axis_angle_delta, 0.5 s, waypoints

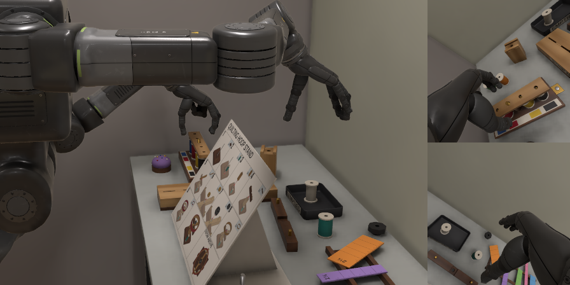R 571 3 267, 0 0 -100, 100 0 0, 96, tips 15 -12 123, 21 106 124, 4 106 125, -13 107 122, -28 104 102. L 389 391 119, 0 0 -100, -100 0 0, 63, tips 15 -8 125, 24 -85 126, 6 -86 125, -10 -41 62, -21 -40 56. Base. Camera 119 -1138 638, 19 92 -34, 98 -20 0

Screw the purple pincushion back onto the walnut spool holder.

right position: 0.0 0.0 0.0
left position: -3.7 0.8 1.5; rotation: -0.01 -0.01 1.00 17.5; gripper: 6.9; thumb: 0.0 0.3 0.0; index: 0.0 -0.3 0.0; middle: 0.0 -0.3 0.0; ring: 0.0 0.0 0.3; little: 0.0 0.0 0.3
base: 0.0 0.0 0.0
